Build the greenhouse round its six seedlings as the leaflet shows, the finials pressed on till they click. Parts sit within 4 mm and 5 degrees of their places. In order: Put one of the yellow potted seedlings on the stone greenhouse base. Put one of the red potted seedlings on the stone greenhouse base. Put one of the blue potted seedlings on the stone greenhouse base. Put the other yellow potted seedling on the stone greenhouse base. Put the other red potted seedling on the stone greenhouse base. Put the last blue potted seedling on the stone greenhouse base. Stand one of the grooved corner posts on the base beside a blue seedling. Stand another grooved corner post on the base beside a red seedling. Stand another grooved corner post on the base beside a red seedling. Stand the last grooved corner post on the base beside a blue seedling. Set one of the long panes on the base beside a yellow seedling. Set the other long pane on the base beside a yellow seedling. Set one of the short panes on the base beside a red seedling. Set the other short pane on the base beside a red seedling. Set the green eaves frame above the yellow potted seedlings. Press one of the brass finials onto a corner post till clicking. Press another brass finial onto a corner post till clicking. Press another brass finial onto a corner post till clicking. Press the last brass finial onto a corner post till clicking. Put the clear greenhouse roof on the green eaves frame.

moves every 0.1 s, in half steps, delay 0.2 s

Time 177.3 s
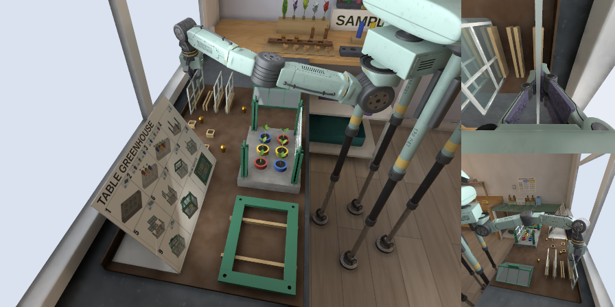C544 R459660532503598517402500519003e528613467

R502436501
R500448500
R500466500
R500478500
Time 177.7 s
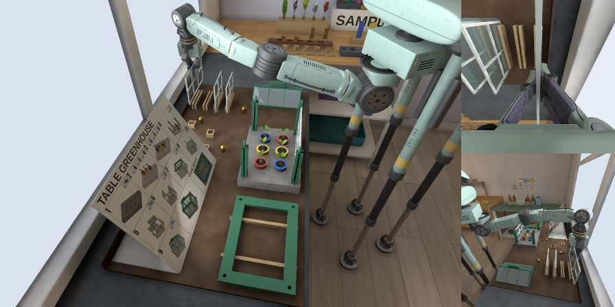C544 R459647531503598517402500519003e530608472

hold
R500496500
hold
hold
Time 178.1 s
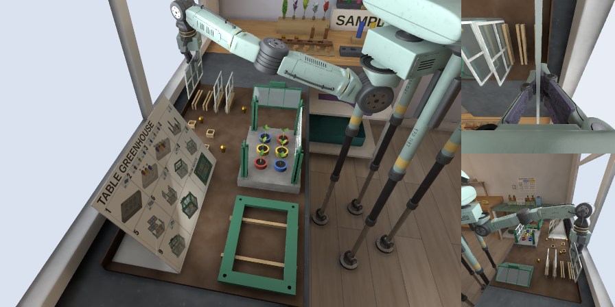C544 R459642532503598517402500519003e531606475

R501490498
R503476495
R511458483e509472482
R520446467
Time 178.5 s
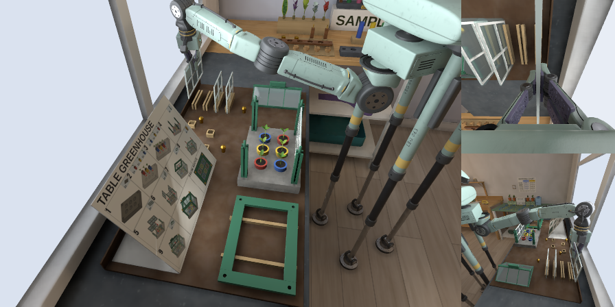C544 R459640531503598517402500519003e531605476

R534440441
R548440424
R555448411e525462377
R557456408e532466386
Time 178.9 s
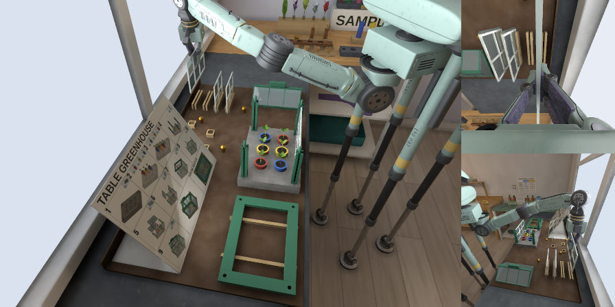C544 R464629523502599517402499518003e532599467

R557464406e538472391
R558466404e542480397
R559468402e549482401
R561468403e554482409
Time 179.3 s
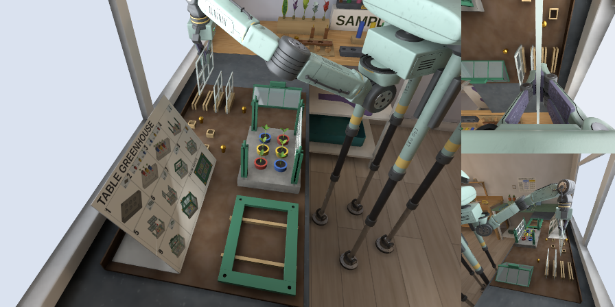C544 R474621506502598517402499518003e539591441

R559468402e556484417
R558468404e560488423
R558468404e559492428
R558468404e561494433
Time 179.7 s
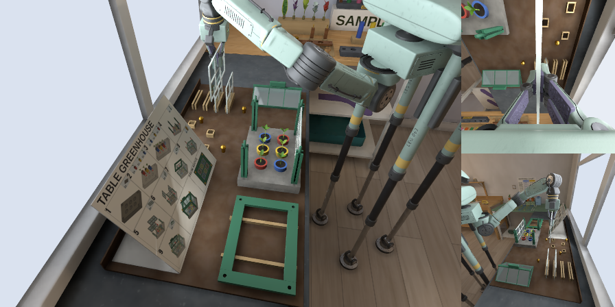C544 R488614483502598517402499518003e550587421

R559468402e564496437
R559470402e565500442
R558474404e566504445
R557480403e567508447
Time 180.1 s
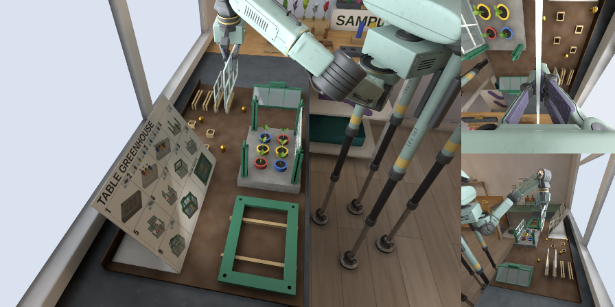C544 R499608465502598517402499518003e563586406

R551494414e559512454
R542508430e549518460
R525516457
R511518479
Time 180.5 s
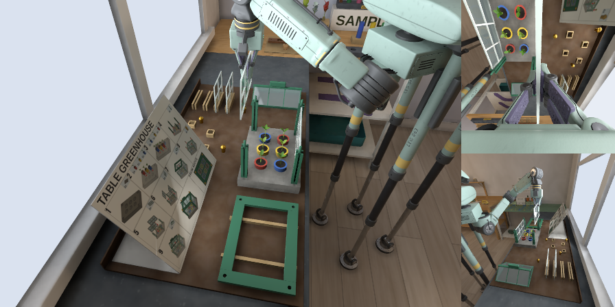C544 R511604444503598517402499518003e577587395

R503512495
R501506498
hold
hold
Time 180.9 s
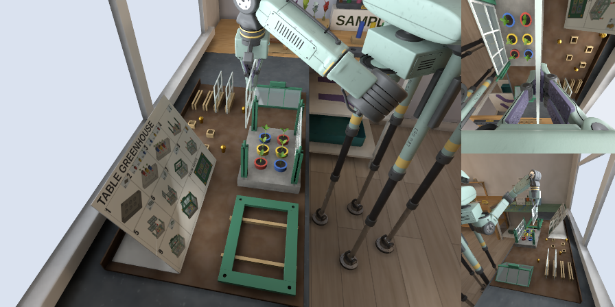C544 R514607440503598517402500519003e581591391

R498508499
R498518499
R498530499
R500540500e508516489
R500540500
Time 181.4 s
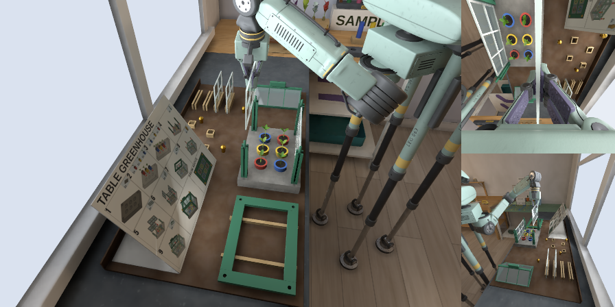C544 R514609440503598517402500519003e581592390

R500534500
R500526500
R500520500
R500518500
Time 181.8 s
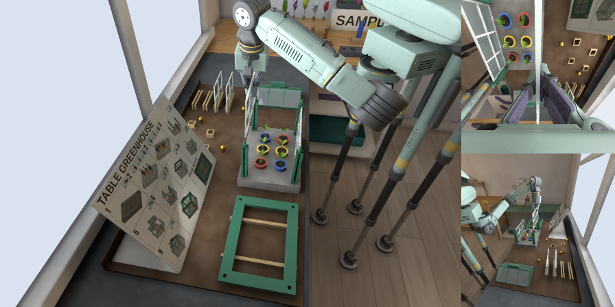C544 R514617440503598517402500519003e582595388

R500516500
R500514500
R500510500
R500506500
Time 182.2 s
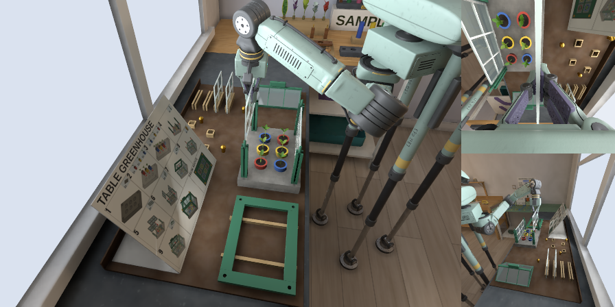C544 R514621440503598517402500519003e582598387

hold
hold
hold
R500508500e505498498
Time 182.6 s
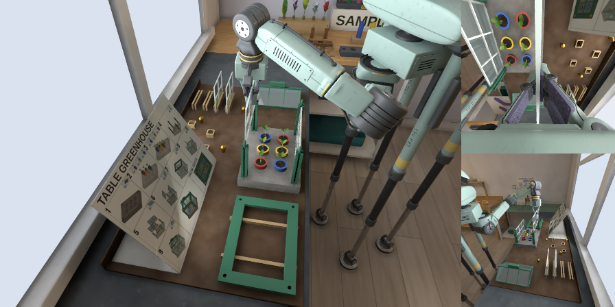C544 R514623440503598517402500519003e582599386

R500522500
R500540500
R500558500
R498568499e509532484
R500576500e509534484
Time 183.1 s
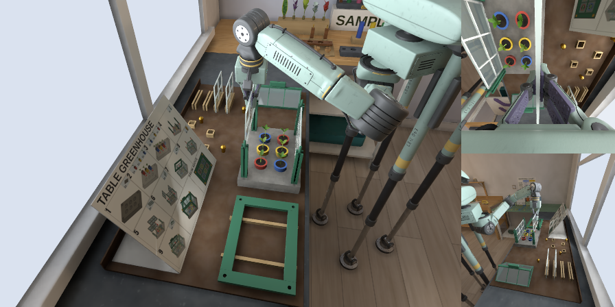C544 R514627440503598517402500519003e583601385

R500574500e509536484
R501572498e508538486
R501560498e506530489
R500544500
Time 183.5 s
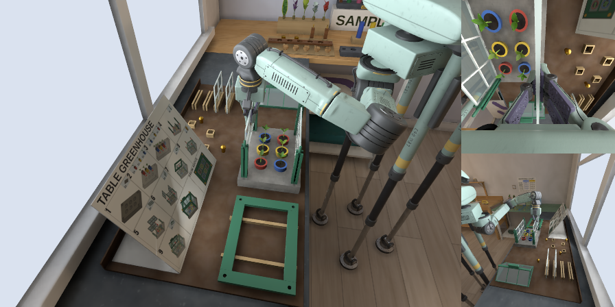C544 R514643440503598517402500519003e584608382

R500526500499500502500
R500516500
R500508500
hold
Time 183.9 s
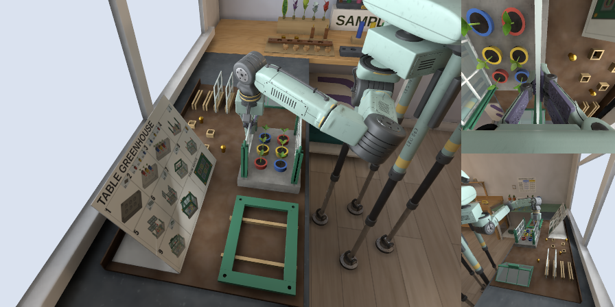C544 R514653440503598517402500519003e585613380

hold
R500502500500500500514
hold
hold
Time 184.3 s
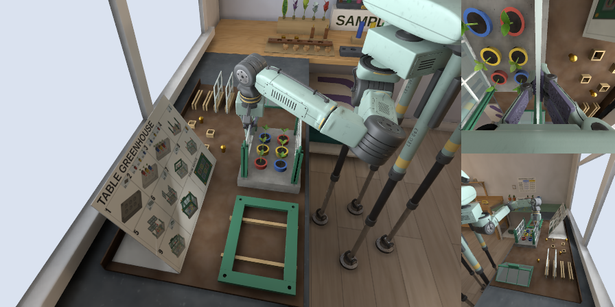C544 R514654440503598517402500519003e585614380

hold
hold
hold
R500498500
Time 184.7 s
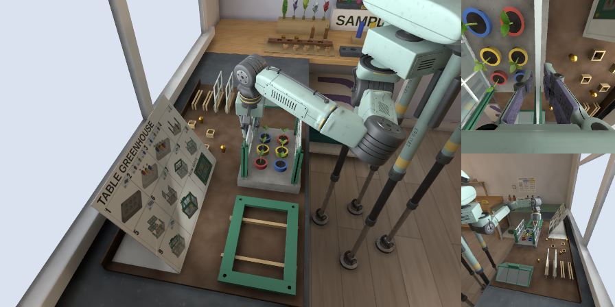C544 R514654440503598517402500519020e585614380

R500490500
R500476500
R500456500
R500436500e496464512
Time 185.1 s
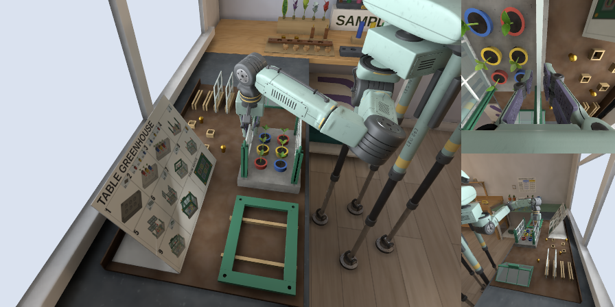C544 R514653440503598517402500519020e585614380

R500416504e493450517
R497406510e488446523
R493422526496500500500e479450527
R489444546493500501500e467456532
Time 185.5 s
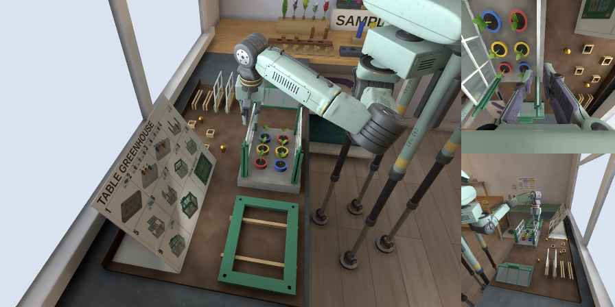C544 R514640440503598517402499519020e584607382

R482476572490500501500e454462539
R479502589490500501500e444468545
R475518600490500501500e438470553
R475520605487500502500e431476561
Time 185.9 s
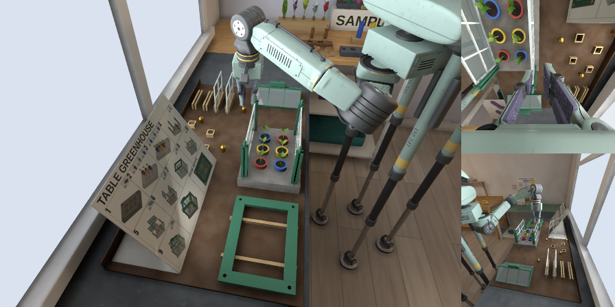C544 R511628451502599512402500519020e578597389

R474522607486500504500e417498565
R475520605489500503500
R475520602489500503500
R474520604489500503500
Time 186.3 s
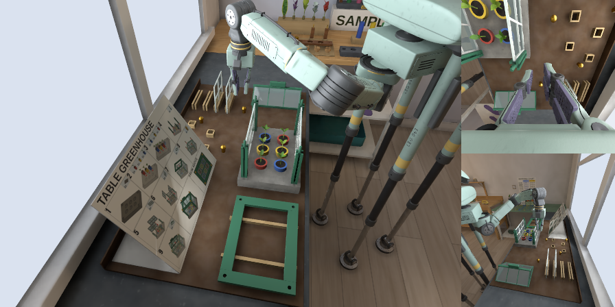C544 R507632471501600503402500519020e562593402

R475520605489500503500
R476520603489500503500e433512598
R475520602486500504500
R475522600487500502500
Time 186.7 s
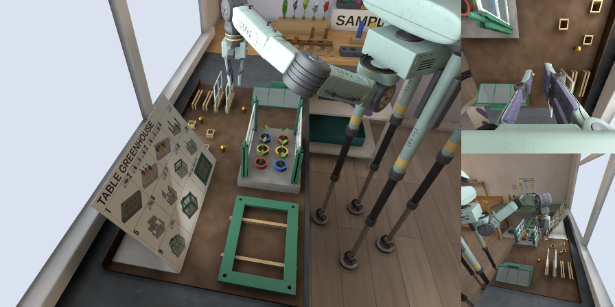C544 R501636493499600495402500519020e547592420

R479518589491500504500
R483514570494500503500e479500577
R487508550495500504500
R491504529496500503500
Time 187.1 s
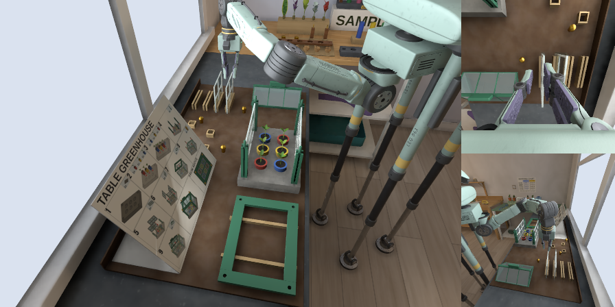C544 R496641516498599485402500518020e537595442

R497502514
R498502504
hold
hold
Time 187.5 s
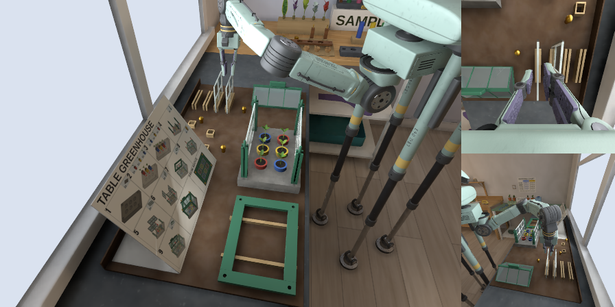C544 R495642522497598482402500518020e535595451

R500508500500502500504
R501518498
R501536498
R501550498
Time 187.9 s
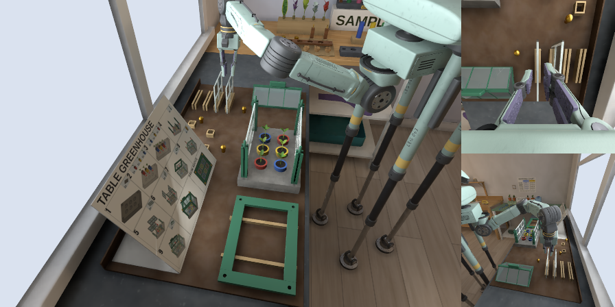C544 R495643521497598483402500519023e535595451

R501558498e492522489
R501558498e494520490
R500552500e495518493
R500546500
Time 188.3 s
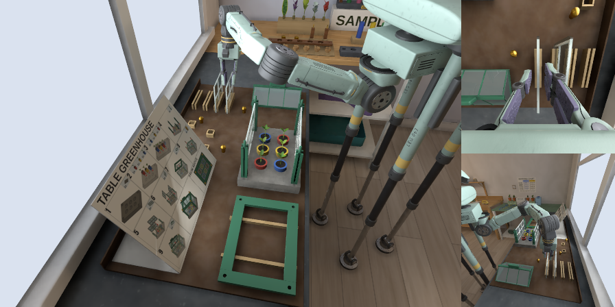C544 R495653521497598483402500519024e533599449

R500532500
R500522500
R500510500
hold
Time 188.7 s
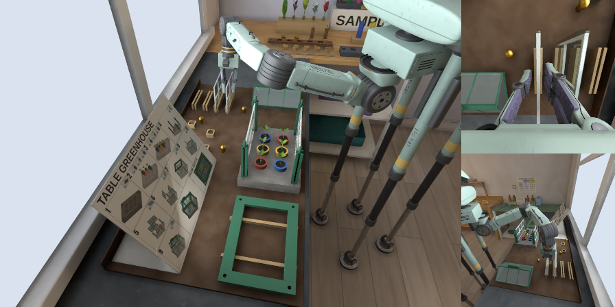C544 R495662521497598483402500519024e532603448

hold
R500500500502500501476
hold
hold
hold
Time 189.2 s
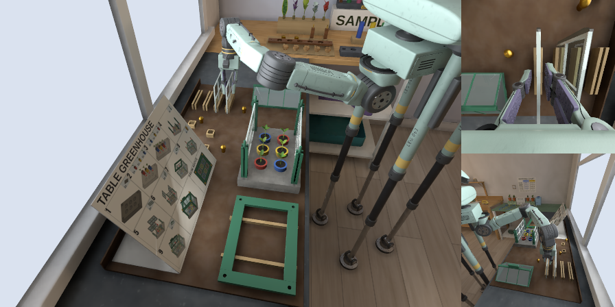C544 R495663521496598483402500519024e532604448

hold
hold
hold
hold
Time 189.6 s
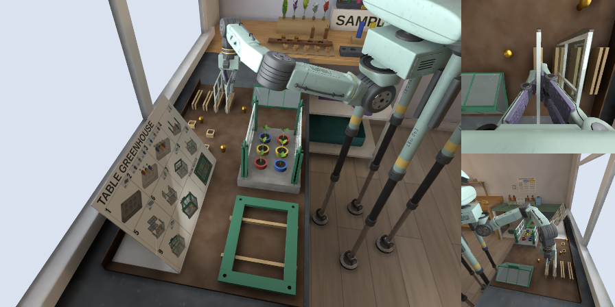C544 R495663521496599483402499519004e532604448

R500498500
R500492500
R500484500
R500472500
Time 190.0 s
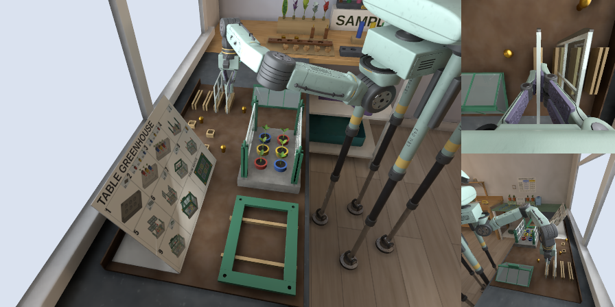C544 R495663521496599483402499519003e532604448

R500458500
R500444500e510472507
R500436500e510468510
R500438500e510470510
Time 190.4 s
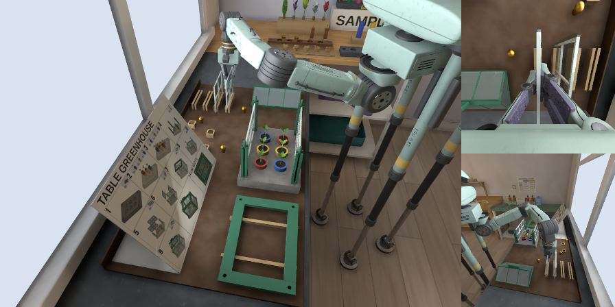C544 R495656521496599484402499519003e532602448

R500448500
R500464500
R500478500
R500490500
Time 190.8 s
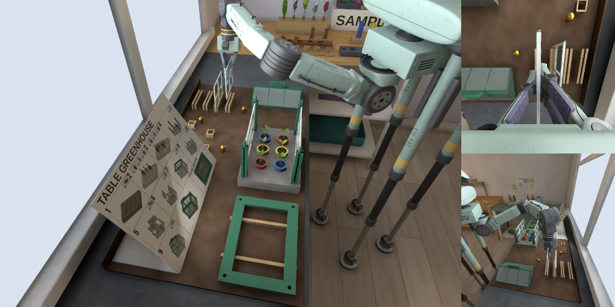C544 R495644521496599484402499519003e535596450

R500496500
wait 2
R505496496500496500500
R508492489500492500500
R517486477500484500500
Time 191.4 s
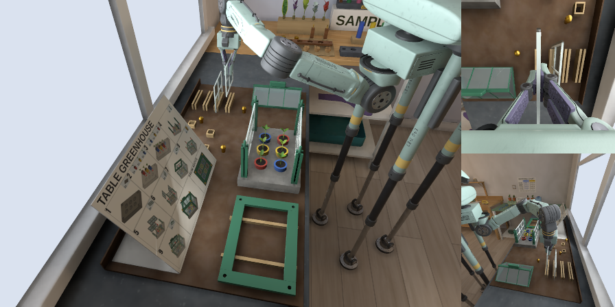C544 R495641521496599483402499519003e535595450

R524480468501476498500
R533474461499468497500e522474464
R538468455499462497500e529468459
R541466449498460499500
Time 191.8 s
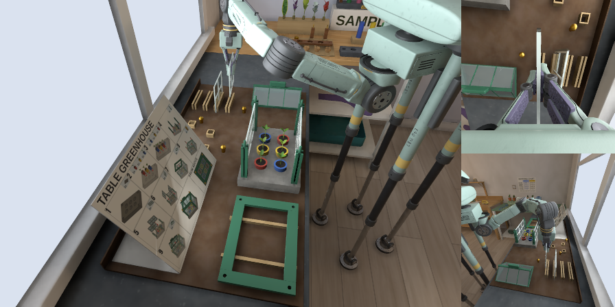C544 R497639518497599483401499511003e537593446

R542464448500460500500e524488452
R541464449501460498500e518500450
R539466448499460497500
R539466448499460497500
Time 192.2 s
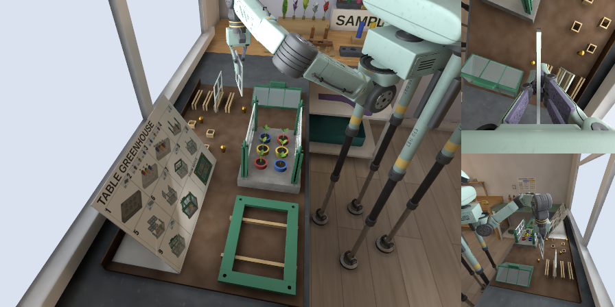C544 R506632507502599483402499481003e543588436

R541466449499460497500
R541466449498460499500e529496454
R541466449498460499500e527502453
R542466448501458498500e537492452
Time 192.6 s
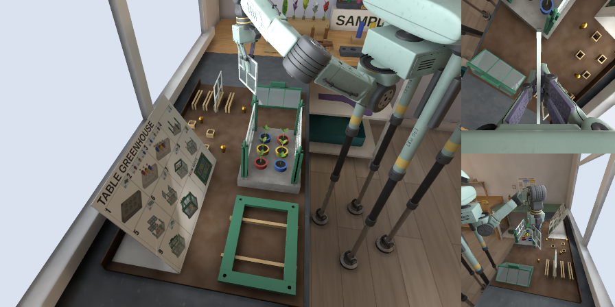C544 R515625496508599485412500453003e549585426

R541464449501460498500e549480456
R541466449499460497500e545486458
R541468449499460497500e536502458
R539470448499460497500e541500458
